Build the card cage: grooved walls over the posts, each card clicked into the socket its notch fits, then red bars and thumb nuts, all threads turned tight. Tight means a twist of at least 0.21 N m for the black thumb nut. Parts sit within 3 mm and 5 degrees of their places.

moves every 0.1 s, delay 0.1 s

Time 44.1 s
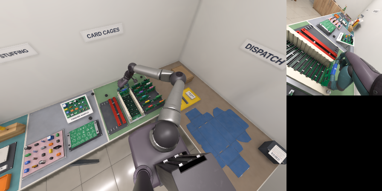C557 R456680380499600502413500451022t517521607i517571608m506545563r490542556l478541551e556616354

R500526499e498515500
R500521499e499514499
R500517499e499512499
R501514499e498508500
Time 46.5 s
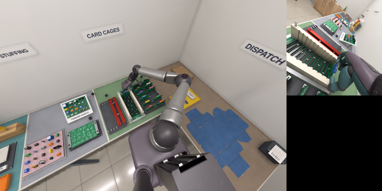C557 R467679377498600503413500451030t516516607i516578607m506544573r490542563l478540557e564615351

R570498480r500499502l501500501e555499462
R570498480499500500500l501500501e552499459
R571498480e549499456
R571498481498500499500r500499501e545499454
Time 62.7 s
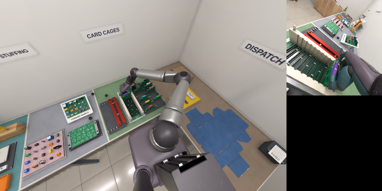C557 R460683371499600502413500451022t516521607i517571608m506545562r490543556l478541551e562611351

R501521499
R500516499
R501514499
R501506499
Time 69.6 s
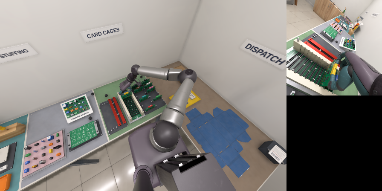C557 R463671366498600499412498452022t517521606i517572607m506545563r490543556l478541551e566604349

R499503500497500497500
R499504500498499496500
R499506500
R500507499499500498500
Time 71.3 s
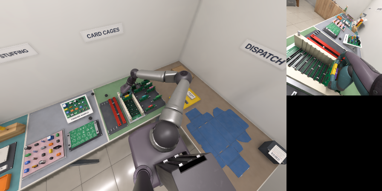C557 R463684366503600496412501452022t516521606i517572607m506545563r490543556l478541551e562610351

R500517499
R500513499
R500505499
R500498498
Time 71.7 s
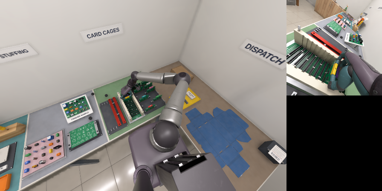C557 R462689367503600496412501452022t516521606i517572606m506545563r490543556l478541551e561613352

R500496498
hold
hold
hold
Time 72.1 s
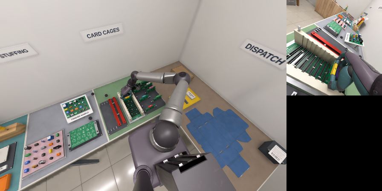C557 R463688366503600496412501452022t516521606i517572607m506545563r490543556l478541551e562612352

R500498499
hold
R500499499t500504499i500496499
R500500499t500500499i500499500
Rt500498500i500502500
R500501499t499496500i499504500
R500499499t499495501i500505500
R500495499
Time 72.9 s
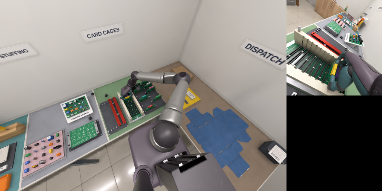C557 R463688366503600496412501452028t516517607i516575607m506545563r490543556l478541551e562612352

R502487501
R505475504m500499503r500499502l500499501e505489497
R514472514501500501500i499501500m500499506r500500504l501497503e510492495
R526477528t500501499r500499503l500498505e514497493
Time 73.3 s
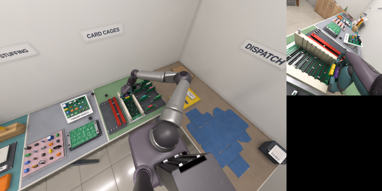C557 R464682368503600496412501452030t515515607i516577607m506544566r490542558l478540552e563609351

R537486541501500502500m500500506r500498506e516502492
R544493548501500502500m500500506l500500502e514508493
R546496550502500503500r500500503l501500502e512509494
R546500550r500500502e508510496
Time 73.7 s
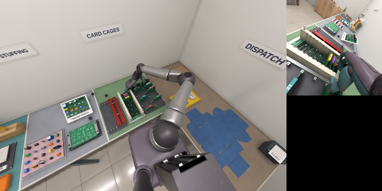C557 R477678383500600498412499452029t516516607i516578607m506543573r490541563l478539556e568610348

R539507542502500502500r500500502l500500502e505513498
R528517530l500500502
R516520516r500500501
R507515506l500500501
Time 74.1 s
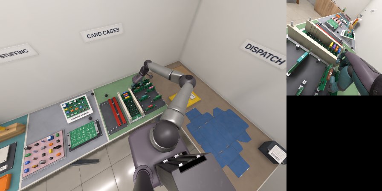C557 R487682394498600499412498452029t516516607i516578607m506544574r490541565l478539558e569614348

hold
hold
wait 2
R499504500
R499510500
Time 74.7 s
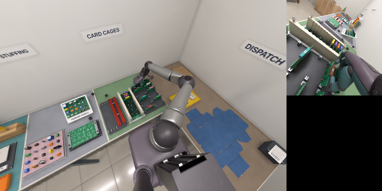C557 R488685395499600499412498452029t516516607i516578607m506544574r490541566l478539559e569616348

R499514500
R499513500t501505499i501495500
R499509499
Rt501505500i501495500
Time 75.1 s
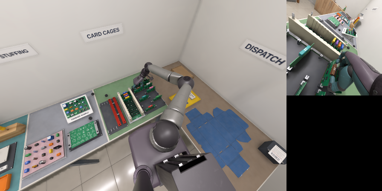C557 R487689395499600499412498452028t516517607i516577607m506544574r490541566l478539559e568618348

Ri500496500
Rt500499500i500499500
Rt500502500i500497499m500500498r500500499l501500499
Rt500505499i501494498m500500497r500500497l501501497
Rm500500497
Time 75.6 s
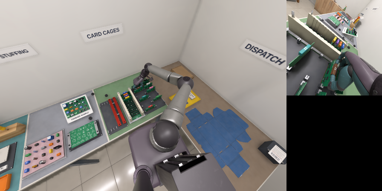C557 R487690395499600499412498452022t516521606i517572607m506544573r490541565l479539558e568619348

R500497499t501507498i501493498m500500497r500500497l501501497
R500485499m500500497r500500497l500500498
R500469499i501493498m500500497l500500498
R500448499m500500497r500500497l500500498e504477498
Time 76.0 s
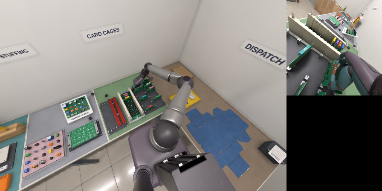C557 R487688395499600499412498452022t517521606i517572607m506544569r490541561l479540555e568618348

R498435496m500500497l500501498
R489437482m500500497r500501497l500501498
R477448465
R465467447m500501498l500501498
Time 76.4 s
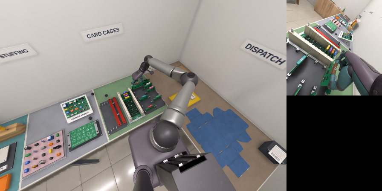C557 R484666391499600500412498452021t517521606i517572607m506544565r490541558l478541552e570606347

R458484436m500501498r499501498e504483495
R456494433
R458500436
R468507451
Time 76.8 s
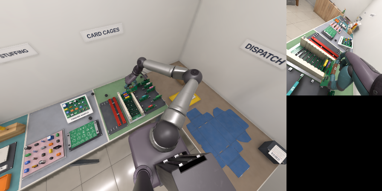C557 R472662373499600500412499452022t517521606i517572607m506545563r490542556l478542551e571601346

R479515467
R489521482
R495522491
R499517496
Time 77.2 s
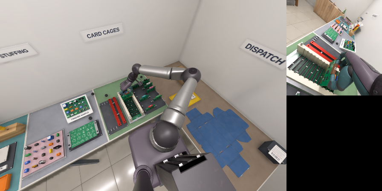C557 R465667363499600499412499452022t517521606i517572607m506545563r490542556l478542551e569599347

hold
hold
hold
hold
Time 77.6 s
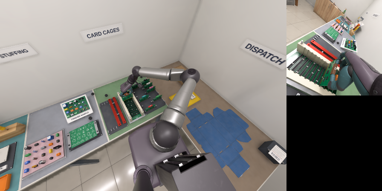C557 R465671362499600499412498452022t517521606i517572607m506545563r490542556l478542551e568601347

R500502500501500500500
R501505500502499500500e500506501
R501508499
R501509499
R500509499
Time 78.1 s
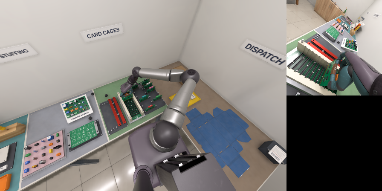C557 R465673362499600501413499451022t517521606i517572607m506545563r490542556l478542551e569603347

R500509499
hold
hold
hold
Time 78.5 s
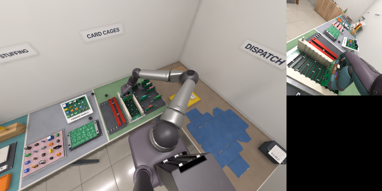C557 R465675362499600501413499451022t517521606i517572607m506545563r490542556l478542551e568604348

hold
R500511499
R500523499
R500531499t499507498r500501500
R500531499
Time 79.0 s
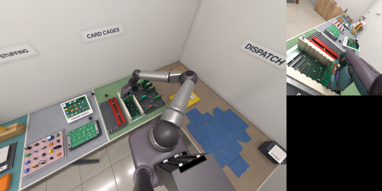C557 R465680362499600501413499451022t517521606i517572607m506545563r490542556l478542551e568606348

R500526499
R501521499e497513502
R500516499e497511502
R501514498e499509501
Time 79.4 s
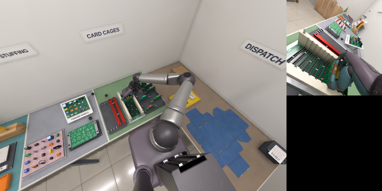C557 R465687363498600501413499451022t516522606i517572607m506545563r490543556l478542551e567610349

R500505498e498504501
R500498498t501506500
R500497498
hold
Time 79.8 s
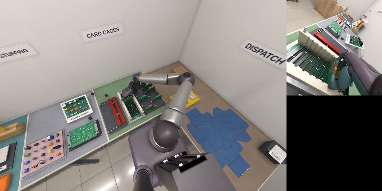C557 R465687363499600501413499451022t516521606i517572607m506545563r490543556l478542551e567610349

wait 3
Rt500505499i501495499
R500500499t500502500i500498500
Rt500499500i500501500
Rt500497500i500503500
R500497499t498495500i500505499
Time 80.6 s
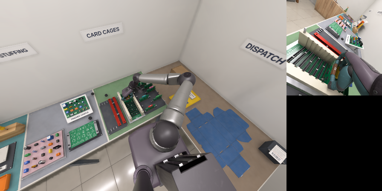C557 R465687362499600501413499451023t516520607i517573608m506545563r490543556l478542551e567610349

R501492499i499504500
R506480497t500497500m500500501r500500501l500500501
R515471494t501499500m500499505r500499502l500499504e515484490
R533473488m500498507r500498506l501497504e532485479
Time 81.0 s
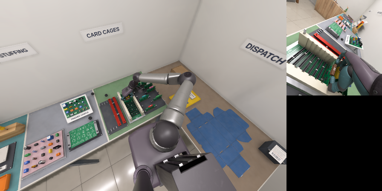C557 R466685362499600501413499451030t515516607i516577607m506545563r490543556l478542551e568608348

R550483481m500499507r500499504l500499504e544491469
R563492477m500500506e554494458
R568496475499501500500i500501500r500500502l500500502e554496452
R569497474m500500503e553497446
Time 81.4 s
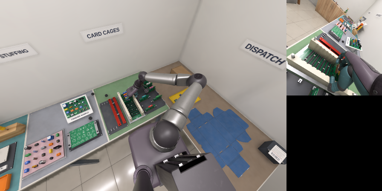C557 R479679357499600501413499451029t516516607i516577608m506543571r490541561l478540556e580605340

R569498473r500500502l501500502
R568500473499500500500m500500501r500500502
R564503475r500500502l501500502
R550512480499500500500r500500502
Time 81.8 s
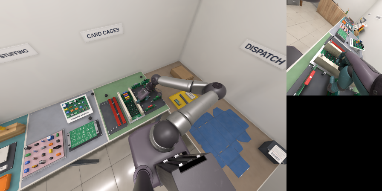C557 R504678348498600500412498452030t516516607i516578607m506543574r490541564l478540558e600604316

R532520487e516511472
R516519493r500499501
Rr500499501
hold
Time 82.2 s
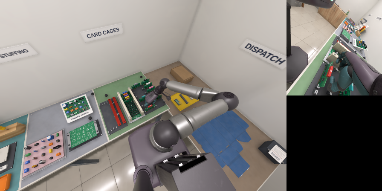C557 R515683345498600500412498452030t516516607i516578607m506543574r490541565l479539559e604606309

R500501499
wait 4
R499500500
hold
hold
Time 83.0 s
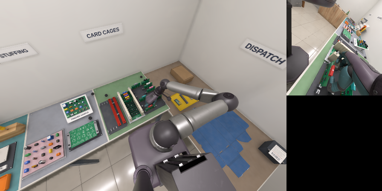C557 R515684344498600500412498452030t516516607i516578607m506543574r490540566l479539559e604606309

hold
R499505499
R499510499
R499513500
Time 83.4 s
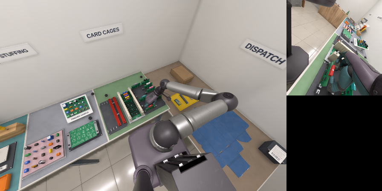C557 R515685344498600500412498452030t516516607i516578607m506543574r490540566l479539559e604606309

R499512500t501504499i501495500
R499509499t501505499
Ri500495500
Rt500504500i500496500
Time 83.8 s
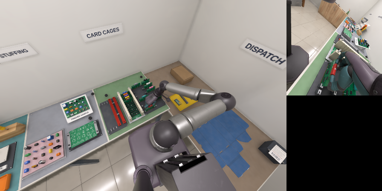C557 R515689345498600499412498452024t517519606i517574608m506543574r490540566l479539559e604608311

Rt500499500i500499500
Rt500501500i501498499m500500499r500500499
Rt500504499i501495498m500500497r500500497l500500498
Rt500506499i501494498
R500497499m500500497r500500497l501500497
R500486499t501507499i501493498m500500497r500500497
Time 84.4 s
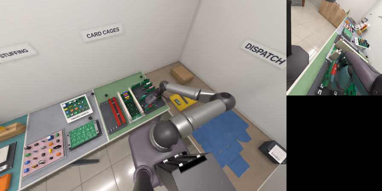C557 R515689345498600500412498452022t516521606i517572607m506543572r490540563l479540557e604608311

R500471500m500500497r500500497l501501498e501486495
R500452500i501492498m500500497r500500497l500500498e501478492
R497439500m500500497r500500497l500500498e499470492
R483439503e492469505
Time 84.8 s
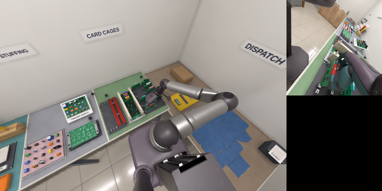C557 R515682345498600500412498452021t517521607i517571607m506543568r490540560l479540555e604605309

R466447507i501493498m500500497r500501498l500501498e484475522
R446465513
R431481518499500500500
R422493521m500501498r500501498l500501499
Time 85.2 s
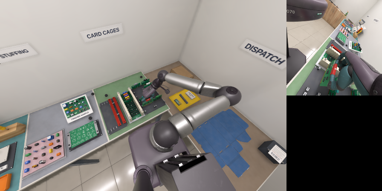C557 R504664348498600500412498452021t517521607i517571607m506543565r490541558l479541552e597595319

R420498521
R424500520e443500557
R432501517m500501499r499502499l500500499e447503547
R449508513e459507534
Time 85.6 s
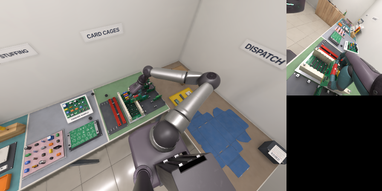C557 R482663354499600498412498452022t517521607i517571607m506544563r490541556l478542551e583594335

R467515508e471510523
R483521504e486513513
R493522501
R498516500
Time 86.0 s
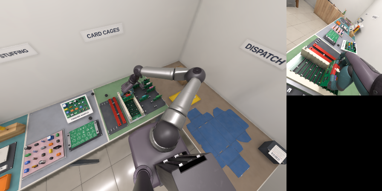C557 R468666358499600499412498452022t517521607i517571607m506545562r490543556l478542551e572597344

hold
R501503499
hold
hold
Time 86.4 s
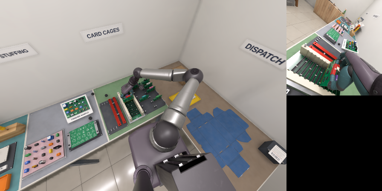C557 R467671358498600499412498452022t517521607i517571607m506545562r490543556l478542551e571599345

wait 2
R500502498502500500500
R500504498504499499500
R500507498
R500508498
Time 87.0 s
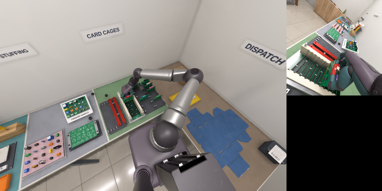C557 R467671358498600501412499452022t517521607i517571607m506545562r490543556l478542551e571599345

R500509499
R500509499
hold
R500503499
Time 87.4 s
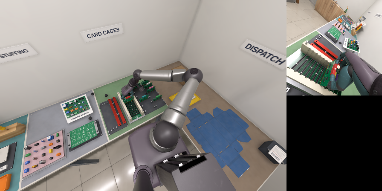C557 R467674358499600502413500451022t517521607i517571607m506545562r490543556l478542551e570599346

hold
hold
hold
R501511499
R501523499
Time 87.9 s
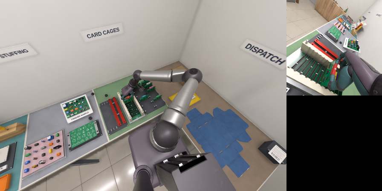C557 R467675358499600502413500451022t517521607i517571607m506545562r490543556l478542551e570600346

R501531499t500507497
R500531499
R500527499e497517504
R500522499e498515503
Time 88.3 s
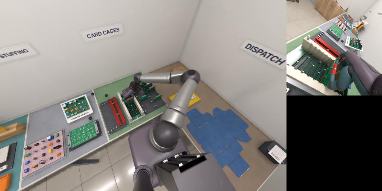C557 R468684358499600502413500451022t517521606i517572608m506545562r490543556l478542551e570604347

R500517499e499513502
R501513498
R500505498
R500498498
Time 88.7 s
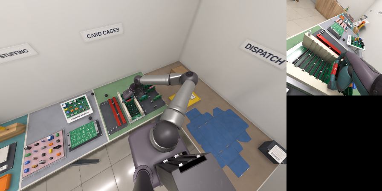C557 R467688358499600502413500452022t517521605i517572606m506545562r490543556l478542551e569607348

R500497498
R500497498
hold
hold
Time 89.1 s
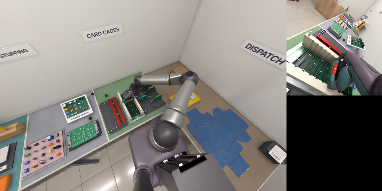C557 R468688358499600502413500451022t517521606i517572607m506545562r490543556l478542551e569606347

hold
R500499499t500503499i500496499
R500500499t500500499i500499500
R500501499t500498500i500502500
R500500499t498496500i500504500
R500497499t498496501i500505500
R501492500t498497501
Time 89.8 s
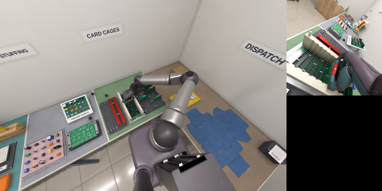C557 R467688358499600502413500451025t517519606i517573607m506545562r490543556l478542551e569606347

R504480502t501498500m500499502r500499501l500499501
R512471507i499501500m500499506r500499502
R527474518t501500500r500498506l500499504
R542483530499501500500m500500506r500499504l501499503e526502483
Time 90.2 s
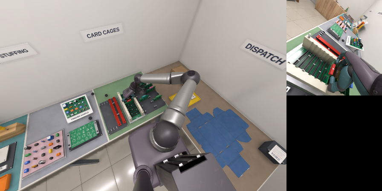C557 R469683359499600502413500451030t516516607i517577607m506544565r490542557l478541551e571603346

R553492538m500500506r501497504l501499506e528511482
R558496542r500498504
R559498542499500500500m500500503l501500504
R559498542499500500500m500500502r500500502
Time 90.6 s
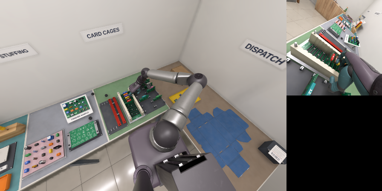C557 R486679372499600502412500452030t516516607i516577607m506544573r490539563l478539558e581606339

R559498542499500500500r500501501e512510491
R559498543499500500500r500501501
R558500542499500500500r500501501
R556504539
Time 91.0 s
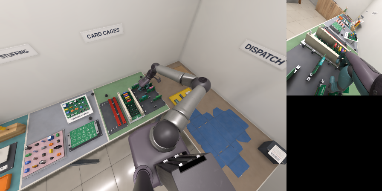C557 R503679384498600500412499452030t516516607i516577607m506544574r490540565l479540559e584609337

R543513530r500500501
R528520519e497516503
R513518508
R505510503500500500500
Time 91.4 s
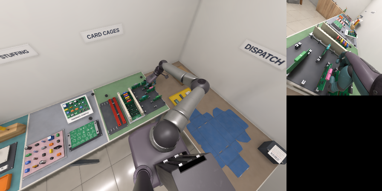C557 R518682395498600499412498452030t516516607i516577607m506544574r490540566l479540559e584612337

R501503500
hold
hold
hold
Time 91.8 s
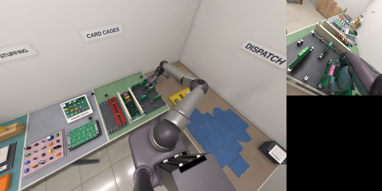C557 R519684396498600499412498452030t516516607i516577607m506544574r490540566l479540559e583613337

R499505499
R498510499
R498513499
R498513499t500503499i500495500
R499509499t500504499
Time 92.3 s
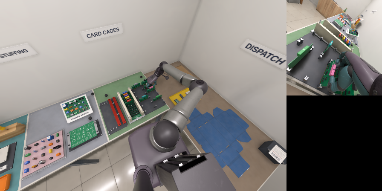C557 R519687396498600499412498452030t516516607i516577607m506544574r490540566l479540559e583615338

Rt501506499i501495500
Ri501496500
Ri500500501
Rt499500500i500498499
